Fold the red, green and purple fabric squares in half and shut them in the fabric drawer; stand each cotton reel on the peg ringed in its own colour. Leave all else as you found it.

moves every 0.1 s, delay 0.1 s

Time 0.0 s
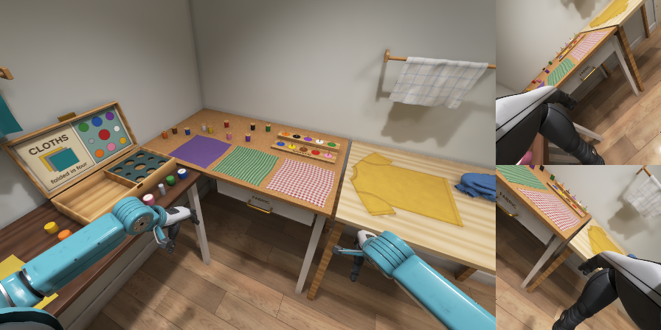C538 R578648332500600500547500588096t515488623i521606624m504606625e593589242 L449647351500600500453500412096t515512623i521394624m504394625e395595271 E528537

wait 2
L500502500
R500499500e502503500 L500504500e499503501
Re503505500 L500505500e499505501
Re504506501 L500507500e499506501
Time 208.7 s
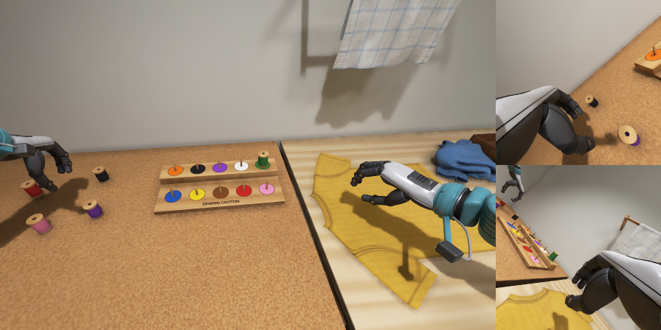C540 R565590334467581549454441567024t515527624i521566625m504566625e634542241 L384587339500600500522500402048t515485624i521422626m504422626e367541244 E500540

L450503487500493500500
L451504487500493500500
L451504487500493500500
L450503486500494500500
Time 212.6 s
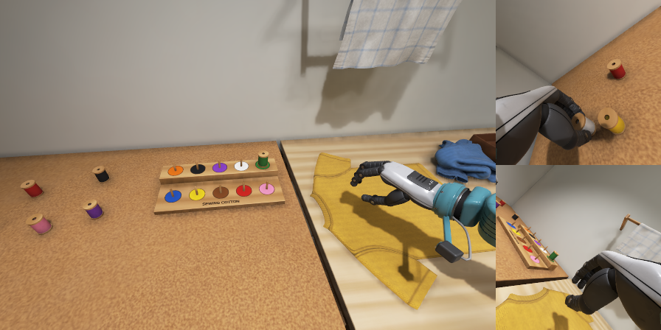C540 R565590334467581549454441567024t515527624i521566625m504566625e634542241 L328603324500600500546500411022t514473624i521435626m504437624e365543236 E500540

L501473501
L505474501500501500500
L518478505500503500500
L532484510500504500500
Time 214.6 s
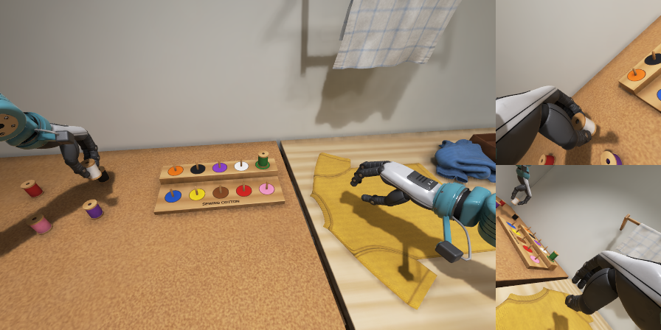C540 R565590334467581549454441567024t515527624i521566625m504566625e634542241 L410583348500600500511500401022t514473624i521435626m504437624e375543263 E500540

L548499513501506500500
L548500514500506500500e522498528
L548500514500506499500
L548499514500506499500
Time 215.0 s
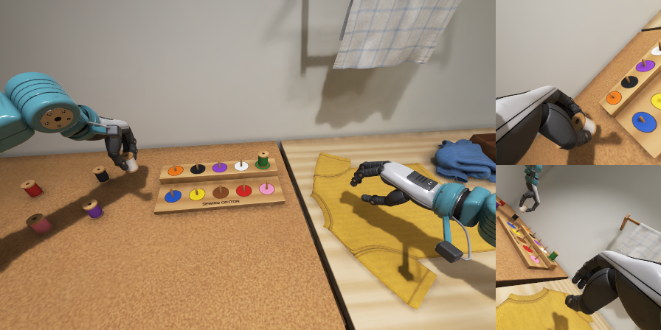C540 R565590334467581549454441567024t515527624i521566625m504566625e634542241 L431583354500600500501500400022t514473624i521435626m504437624e385543275 E500540

L548499513500506500500
L548499514501507500500
L548499514501507500500e532498523
L548499513501506500500t503487497e534497522
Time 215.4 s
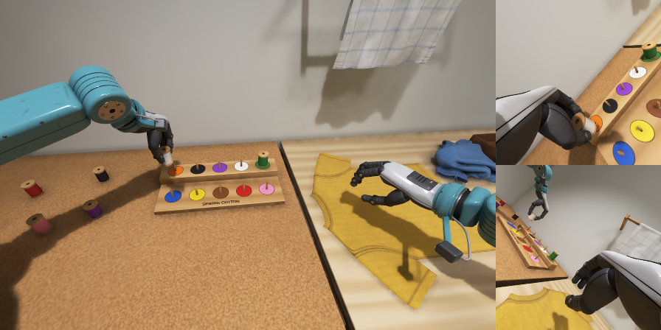C540 R565590334467581549454441567024t515527624i521566625m504566625e634542241 L452583360500600500492500400022t514473624i521435626m504437624e398543286 E500540

L548499513501506499500e536498521
L548500514500506499500e538499519
L547499514500506500500e541498517
L548499514501506500500e542498514
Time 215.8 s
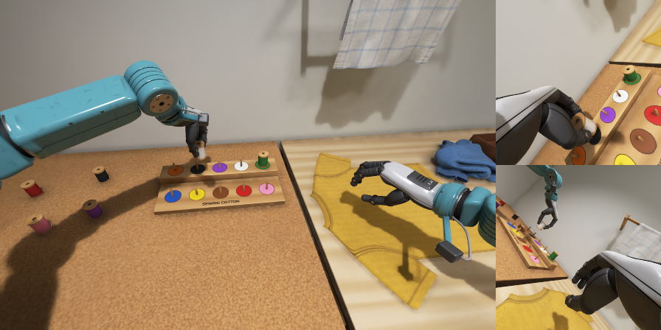C540 R565590334467581549454442567024t515527624i521566625m504566625e634542241 L472582365501600500483500401022t515473624i521435626m504438624e415542294 E500540

L548499513501506499500
L545501512501506499500
L532506509501505500500
L517512505
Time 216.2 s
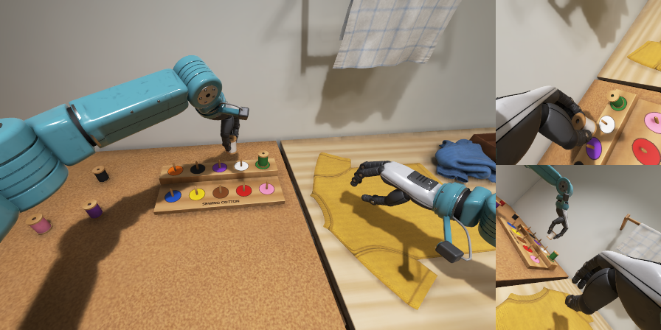C540 R565590334467581549454442567024t515527624i521566625m504566625e634542241 L492582371501600500474501403022t515473624i521435626m504438624e432542298 E500540

L505513502
L501510501
L500505500
hold
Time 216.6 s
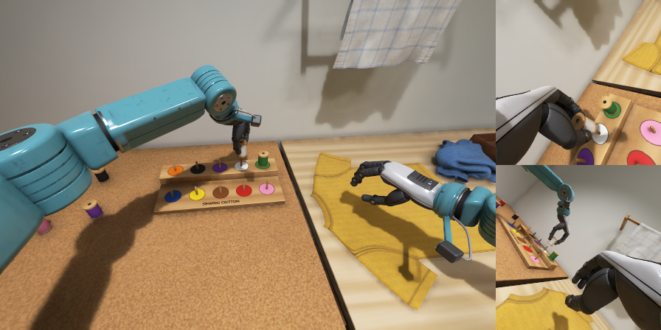C540 R565589334467581549454441567024t515527624i521566625m504566625e634542241 L495587372501600501473501404022t515473624i521435626m504438624e434544298 E500540

hold
L499502500
L499504500
L499506500
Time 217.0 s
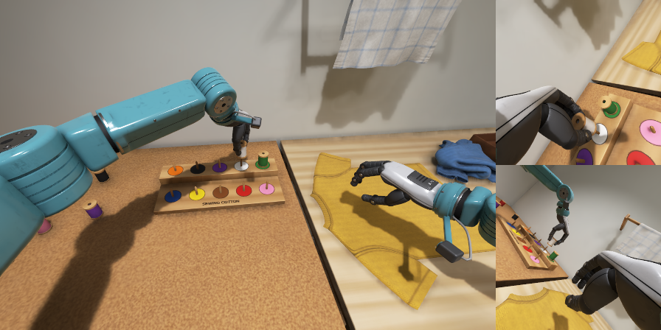C540 R565589334467581549454441567024t515527624i521566625m504566625e634542241 L494588372501600501473501404022t515473624i521435626m504438624e434545298 E500540

L500508500
L500510500
L500510500t501487497
L500510500
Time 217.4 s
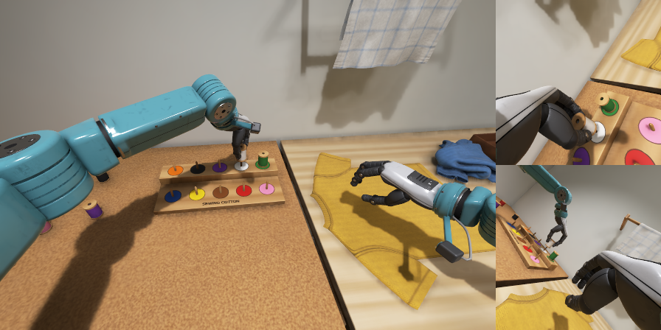C540 R565589334467581549454441567024t515527624i521566625m504566625e634542241 L494591372501600501473501404022t515473624i521435626m504438624e434547298 E500540

L500510500
L500510500
L500509500
L500508500
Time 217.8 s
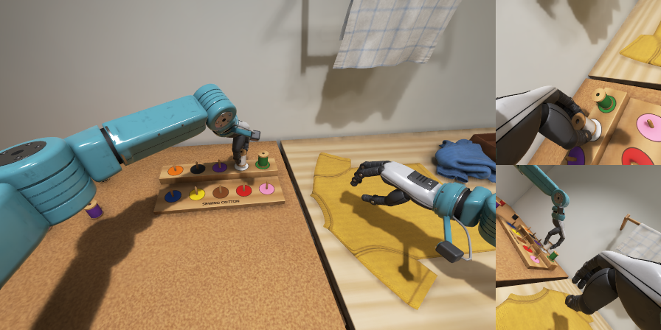C540 R565589334467581549454441567024t515527624i521566625m504566625e634542241 L494596372501600501473501404022t515473624i521435626m504438624e434549298 E500540

L500506500
hold
hold
Lt501490498i500509498m500501500
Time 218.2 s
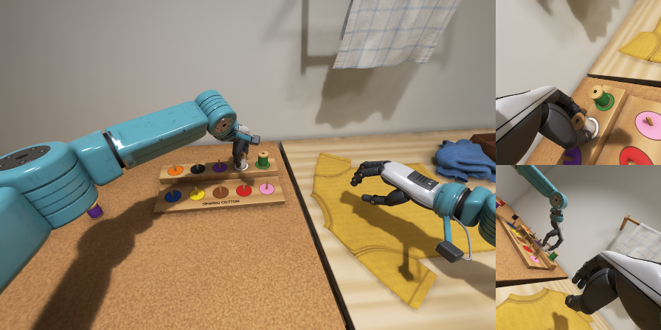C540 R565589334467581549454441567024t515527624i521566625m504566625e634542241 L494597372501600501473501404022t515473624i521435626m504438624e434550298 E500540

Lt500497499i500503499
Lt500501500i500499500m500499500
Lt500501500m500499500
Lt500502500i500498500m500498500
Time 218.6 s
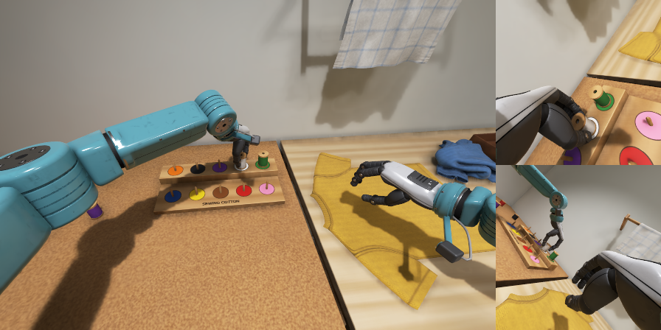C540 R565589334467581549454441567024t515527624i521566625m504566625e634542241 L494597372501600501473501404025t515475624i521433626m504436625e434550298 E500540

Lt500502500i500498500m500497500
Lt500506500i500493500m500493500
Lt501510500i500489499m500488500
Lm500489500
Lt500505500
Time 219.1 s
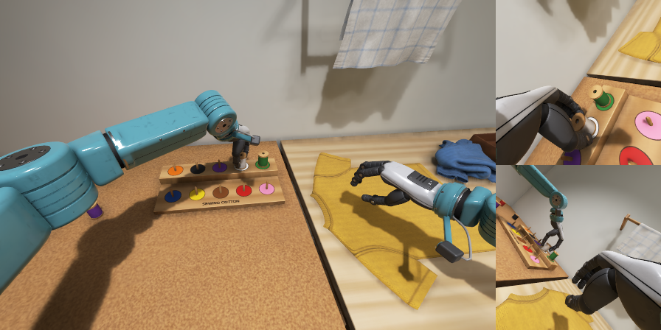C540 R565589334467581549454441567024t515527624i521566625m504566625e634542241 L494598372501600501473501404041t515482624i521425626m504427625e434550298 E500540

hold
Lm500498500
hold
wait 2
L500495500
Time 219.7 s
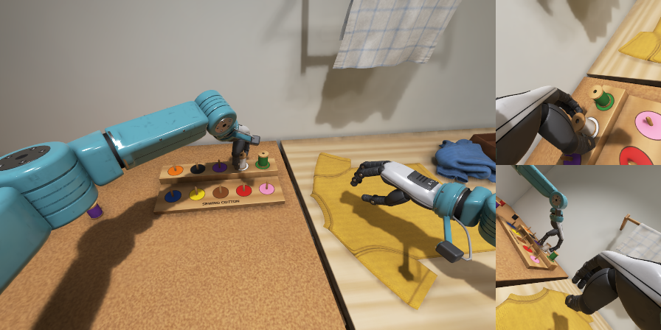C540 R565589334467581549454441567024t515527624i521566625m504566625e634542241 L494597372501600501473501404049t515485624i521421625m504421625e434550298 E500540

L500490500
L500484500e500488501
L500480500499500501500
L498478499
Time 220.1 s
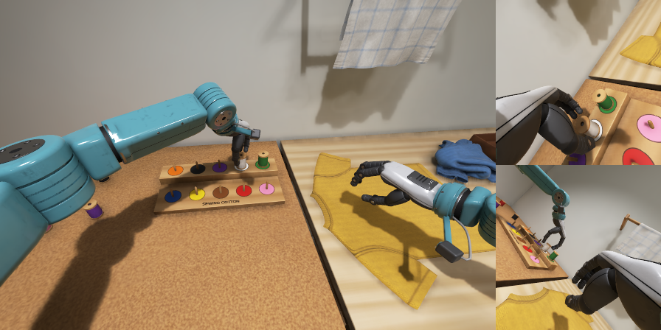C540 R565590334467581549454441567024t515527624i521566625m504566625e634542241 L494591372501600501473501404049t515485624i521421625m504421625e434546298 E500540

L494480497
L481483493500497500500
L467488487500494500500
L458495483500492500500
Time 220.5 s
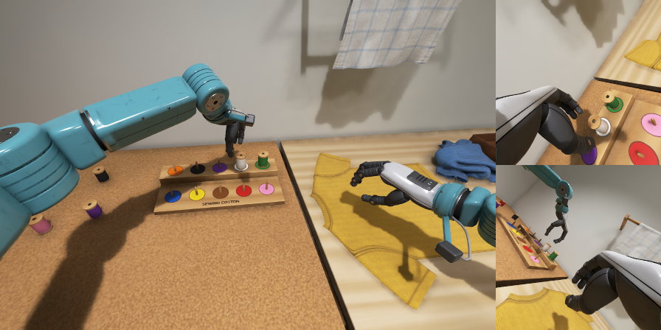C540 R565590334467581549454441567024t515527624i521566625m504566625e633542241 L486584369500600501477501403049t515485624i521421625m504421625e425543297 E500540

L454499481499492500500e455499488
L453501481499492500500e456498485
L453501480499492500500
L453501480499492500500
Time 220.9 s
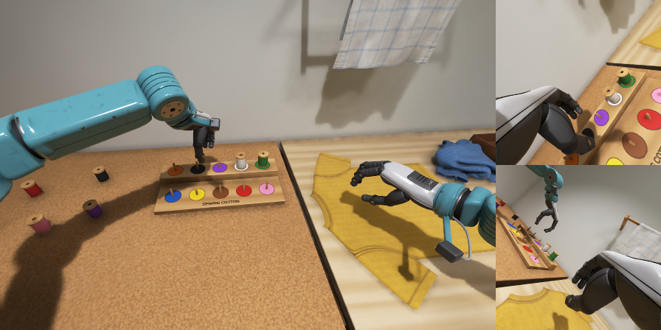C540 R565590334467581549454441567024t515527624i521566625m504566625e634542241 L467584360500600501489501401049t515485624i521421625m504421625e406543291 E500540

L453502481499492500500
L454503481499492501500
L454503481499492501500
L454504481500492500500e468498472
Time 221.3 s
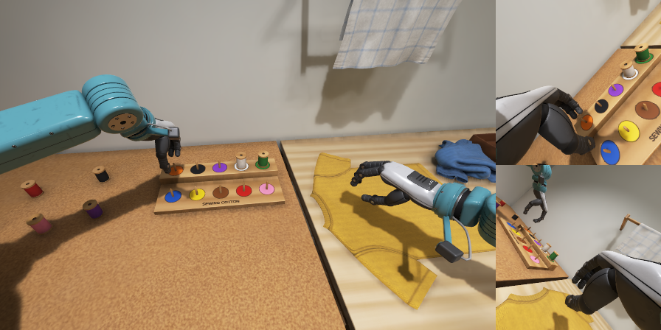C540 R565590334467581549454441567024t515527624i521566625m504566625e634542241 L447585352500600500501500400049t515485624i521421625m504421625e391544280 E500540

L453506481500492500500
L454506481499492500500
L454507481499492500500
L454507481499492500500
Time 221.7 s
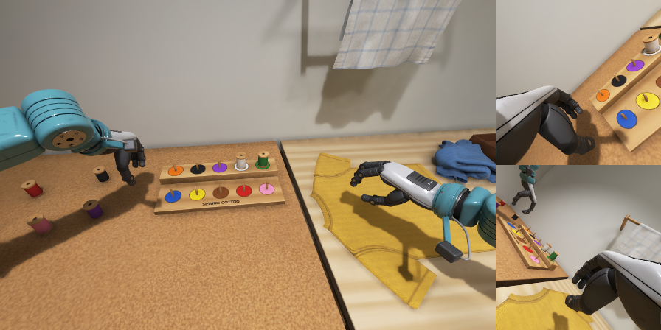C540 R565590334467581549454441567024t515527624i521566625m504566625e634542241 L427588344500600500513500401049t515485624i521421625m504421625e378545267 E500540

L454506481500492500500
L455508481500491500500
L457511482499492500500
L470515488499495500500
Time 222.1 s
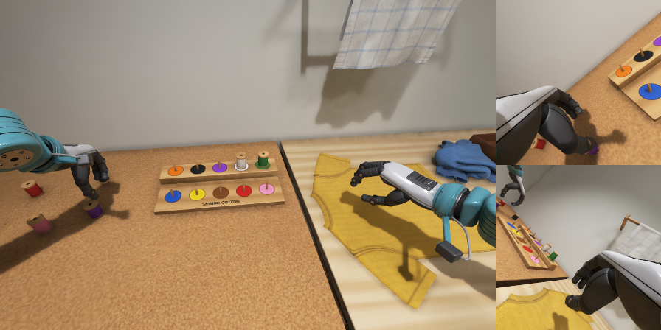C540 R565590334467581549454441567024t515527624i521566625m504566625e634542241 L407591336501600500525500403049t515485624i521421625m504421625e370545252 E500540

L484518494
L494520498500499501500
L498520499
L500520500
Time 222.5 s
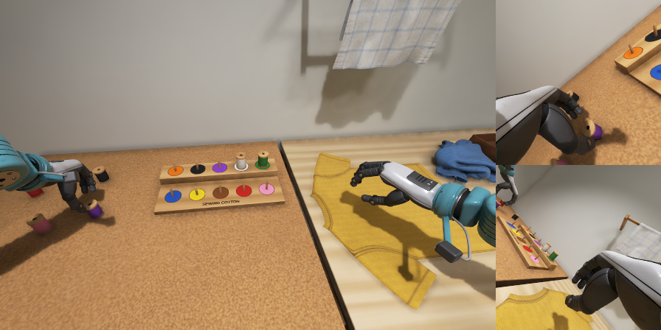C540 R565590334467581549454441567024t515527624i521566625m504566625e634542241 L403599334500600500527500404049t515485624i521421625m504421625e369546249 E500540

L500520500
L500516500
L501511500
L501506500
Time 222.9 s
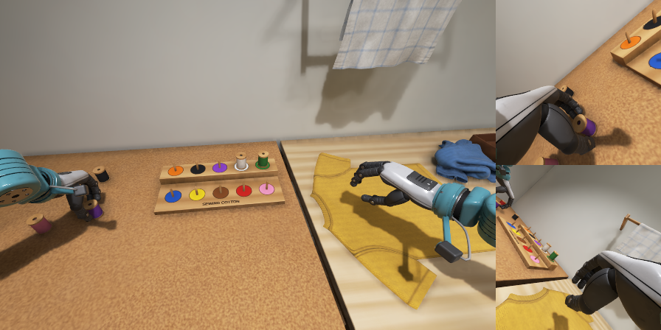C540 R565590334467581549454441567024t515527624i521566625m504566625e634542241 L403606334500600500527500404049t515485624i521421625m504421625e369548250 E500540

hold
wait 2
Lt500494500i500505500m500505500
Lt500488500i500511500m500510500
Lt500488500i500512500m500511500
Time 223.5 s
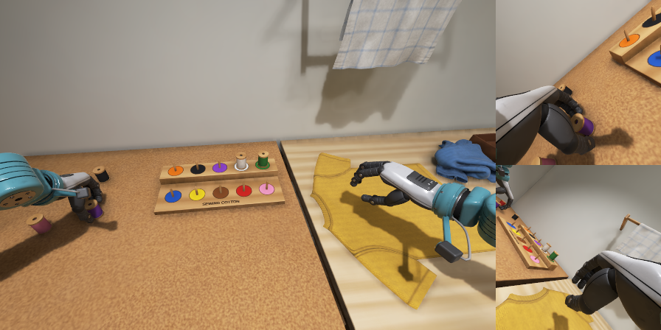C540 R565590334467581549454441567024t515527624i521566625m504566625e634542241 L403607334500600500527500404044t515482624i521424625m504424625e369549250 E500540

Lt500489500i500511500m500511500
Lt500498499i500501500m500500501
Lt501495498i500502499m500499500
Lt501491497i499505498m500500499
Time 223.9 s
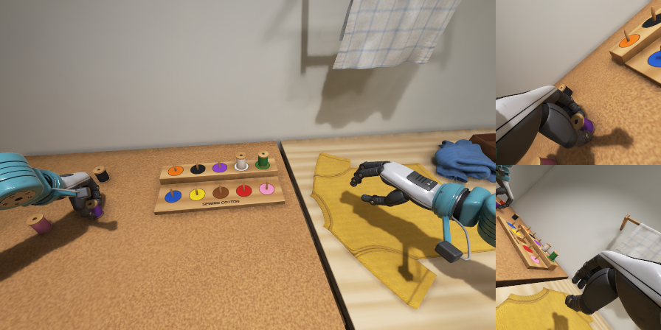C540 R565590334467581549454441567024t515527624i521566625m504566625e634542241 L403607334500600500527500404026t515474624i521432626m504432625e369549250 E500540

Lt501491498
Lt501494499i499506499m500502499
Li500506499
hold
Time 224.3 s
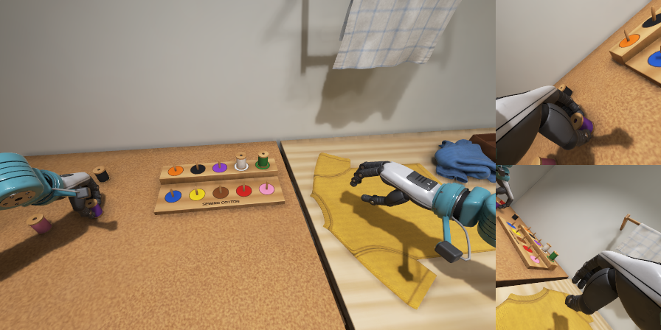C540 R565590334467581549454441567024t515527624i521566625m504566625e634542241 L403607334500600500527500404024t515472624i521433625m504432625e369549250 E500540

Lt501493499m500502500
hold
hold
Lt500493498i500506498m500503499
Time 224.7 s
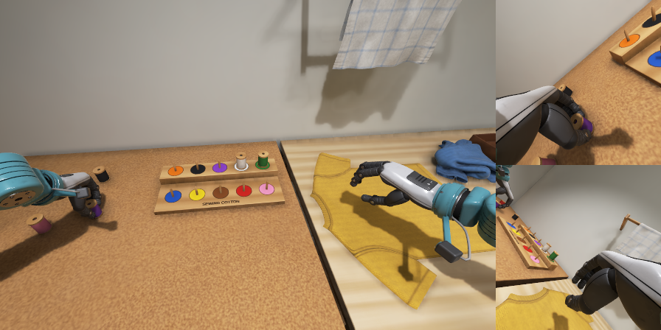C540 R565590334467581549454441567024t515527624i521566625m504566625e634542241 L403607334500600500527500404023t515471624i521434625m504433625e369549250 E500540

L500497500e499495500
L500491500
L500484500
L500477500
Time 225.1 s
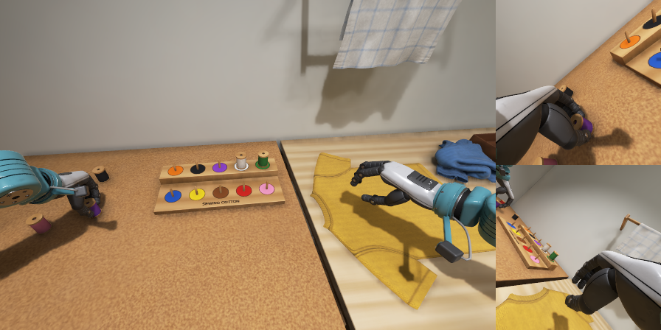C540 R565590334467581549454441567024t515527624i521566625m504566625e634542241 L403604334500600500527500404023t515472624i522435625m504433625e369546249 E500540

L500473500
L501473501
L510475505500501500500
L524479511500504500500
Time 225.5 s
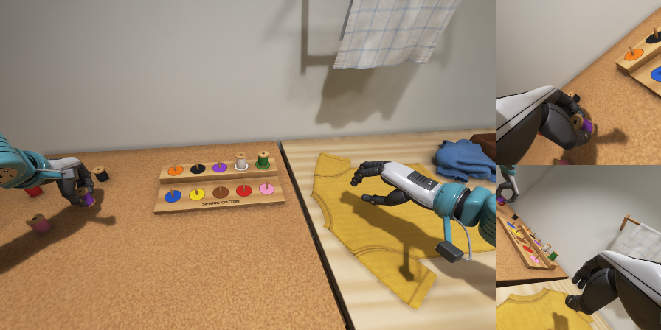C540 R565589334467581549454441567024t515527624i521566625m504566625e634542241 L404593334500600500527500404023t515472624i522435624m504433625e369544250 E500540

L535484516500506500500
L541489520500507500500
L544492521500508500500e520498535
L545493521500508500500e523497535
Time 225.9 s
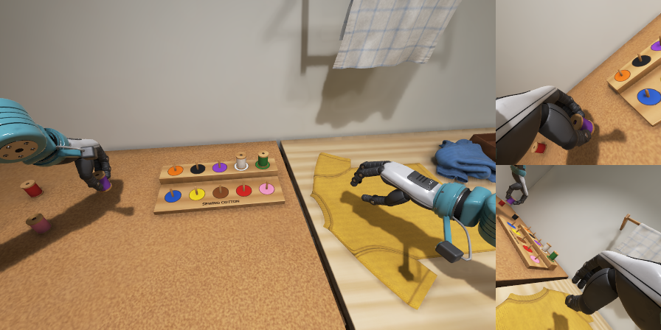C540 R565590334467581549454441567024t515527624i521566625m504566625e634542241 L419586341500600500518500402023t515472624i522435624m504433625e376544264 E500540

L545493521500508500500e525498533
L545493521500508500500e527498532
L544494521501507499500
L544496521501507499500
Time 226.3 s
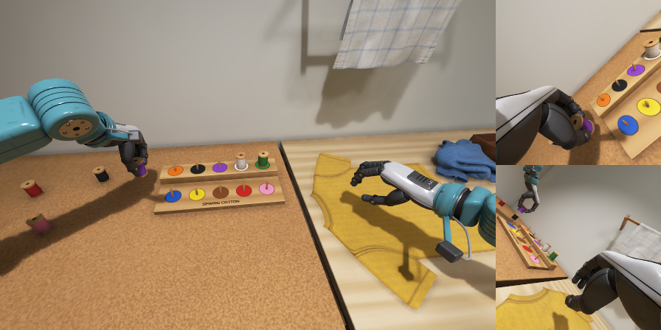C540 R565589334467581549454442567024t515527624i521566625m504566625e634542241 L438583350500600500507500400023t515472624i522435624m504433625e388543278 E500540

L545497521501508499500
L545498521501508499500
L545499521501508499500t502490498i499506499m501503499
L545499521502507499500t502489498m501504499e537497520
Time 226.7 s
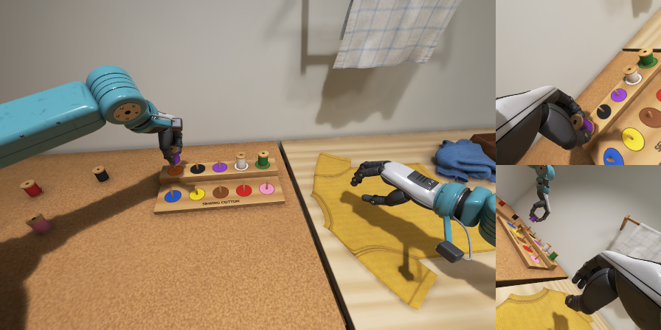C540 R565589334467581549454442567024t515527624i521566625m504566625e634542241 L458582360501600500495500400023t515472624i522435624m504433625e402543289 E500540

L545499521502507499500t502488497i499507498
L544500521502508500500i499508498m500504499
L534505516501507500500
L518511509
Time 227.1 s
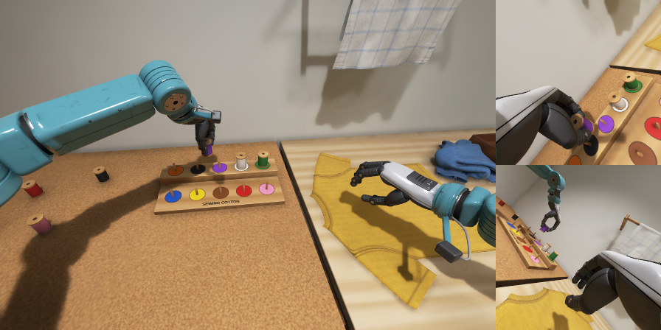C540 R565590334467581549454441567024t515527624i521566625m504566625e633542241 L477583369502600501484502401022t515471624i521434625m504433625e419543296 E500540

L505513503
L500511500
L500507499
L500503500
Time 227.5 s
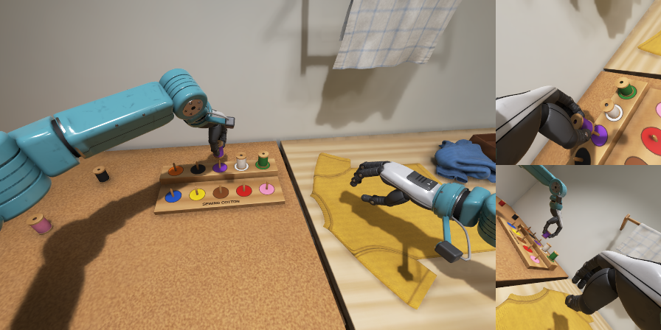C540 R565590334467581549454441567024t515527624i521566625m504566625e634542241 L479588370502600502483502402022t515471624i521434625m504433625e420546296 E500540

hold
hold
hold
L499502500
L499504499
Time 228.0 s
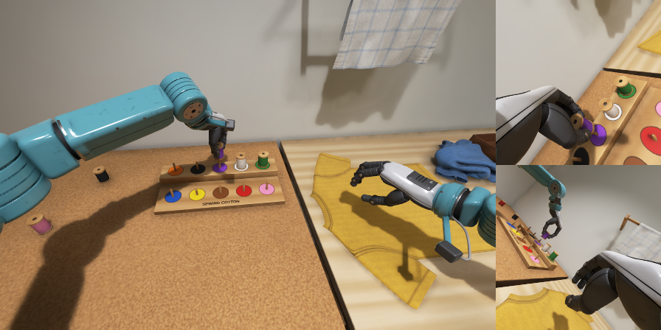C540 R565590334467581549454441567024t515527624i521566625m504566625e634542241 L479588370502600502483502402022t515471624i521434625m504433625e420546296 E500540

L499506499
L500508500
L500510500t500489497
L500510500
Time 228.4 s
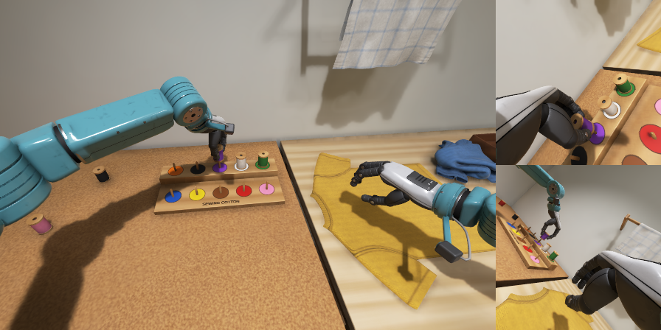C540 R565590334467581549454441567024t515527624i521566625m504566625e634542241 L479591370502600502483502402022t515471624i521434625m504433625e420548295 E500540

L500509500
L500509500
L500509500
L500509500
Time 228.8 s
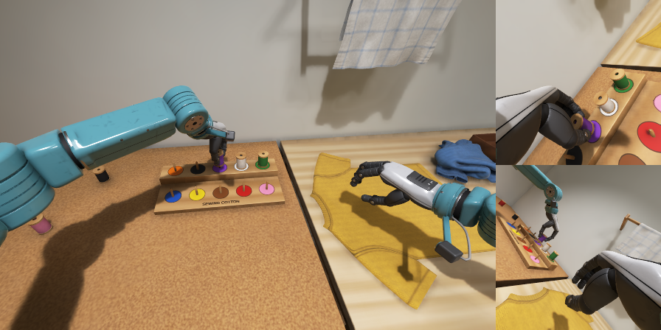C540 R565590334467581549454441567024t515527624i521566625m504566625e634542241 L479595370502600502483502402022t515471624i521434625m504433625e420550295 E500540

L500507500
L500505500e499499500
hold
hold
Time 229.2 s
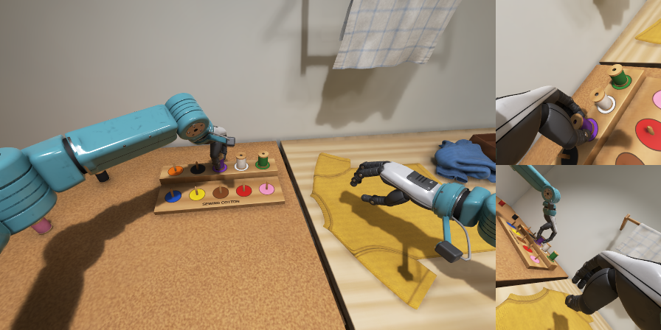C540 R565590334467581549454441567024t515527624i521566625m504566625e634542241 L479598370502600502483502402022t515471624i521434625m504433625e420550295 E500540

L500500500
hold
Lt501492498i500506499m500503499
Lt500497500i500502500m500501500
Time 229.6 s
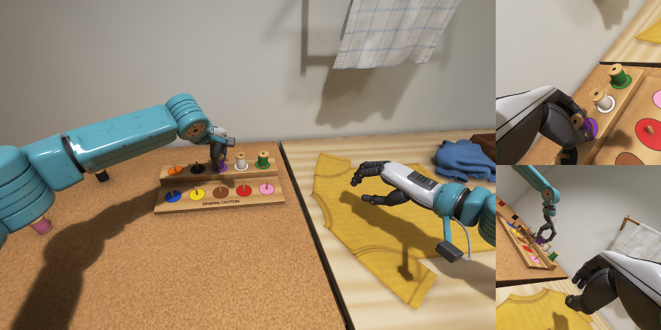C540 R565590334467581549454441567024t515527624i521566625m504566625e634542241 L479598370502600502483502402022t515471624i521434625m504433625e420550295 E500540

Lt500501500i500499500m500499500
Lt500501500i500499500m500499500
Lt500502500i500498500m500498500
Lt500502500i500498500m500497500
Lt500507500i500494500m500494500
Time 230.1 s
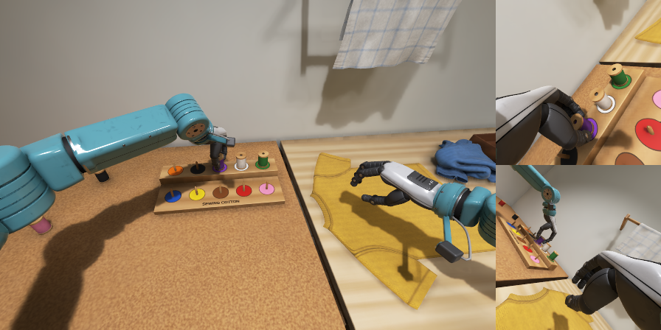C540 R565590334467581549454441567024t515527624i521566625m504566625e634542241 L479598370502600502483502402028t515474624i521432625m504431625e420550295 E500540

Lt500511500i500490500m500491500
hold
hold
Lt501502500
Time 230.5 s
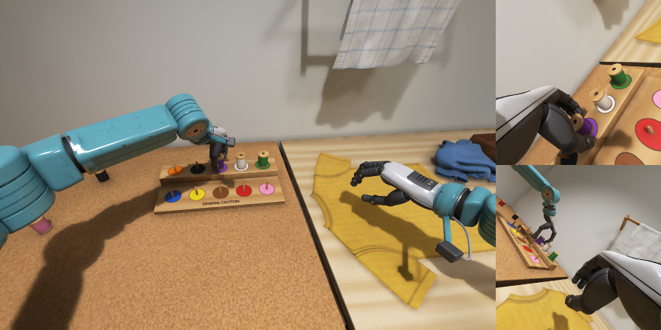C540 R565590334467581549454441567024t515527624i521566625m504566625e634542241 L479598370502600502483502402047t514484624i521422625m504422625e420550295 E500540

hold
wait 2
L500495500
L500490500
L500484500
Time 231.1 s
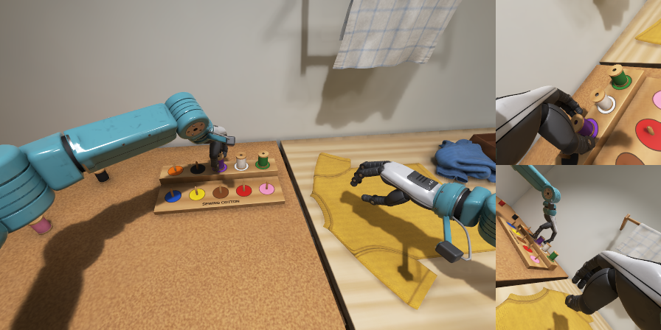C540 R565590334467581549454441567024t515527624i521566625m504566625e634542241 L479596370502600502483502402048t515484624i521422625m504422625e419549295 E500540

L499480500499500501500
L498478500498500502500
L494479500
L480484500499497501500
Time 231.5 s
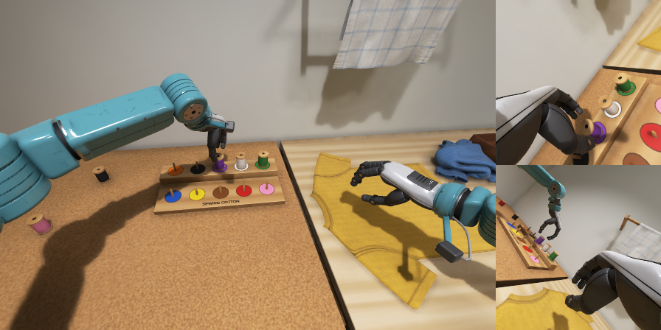C540 R565590334467581549454441567024t515527624i521566625m504566625e633542241 L478587370501600500483500402048t515484624i521422625m504422625e420545296 E500540

L464489499500493501500
L455495498500492500500e469495489
L451499498500492500500
L450501498500492500500
